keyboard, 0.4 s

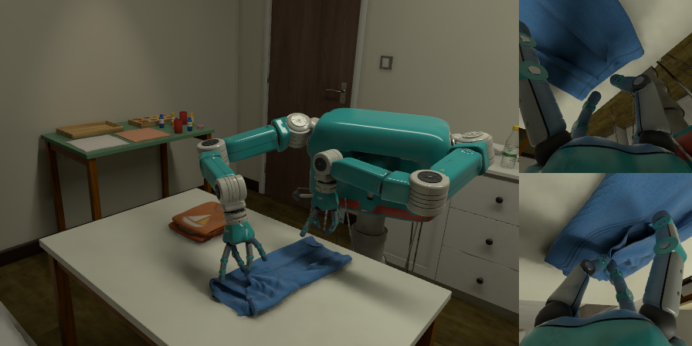R -22 603 958, 19 96 -22, 67 -29 -68, 0, tips 0 -2 124, 76 0 121, 0 10 127, -76 0 122. L 214 576 1150, 1 100 0, -69 1 73, 23, tips 0 18 123, 96 0 108, 0 -18 123, -90 0 114. Base. Camera 655, 1 33 94, 100 -3 0

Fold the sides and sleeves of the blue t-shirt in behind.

R> a2 f3 w2 k1
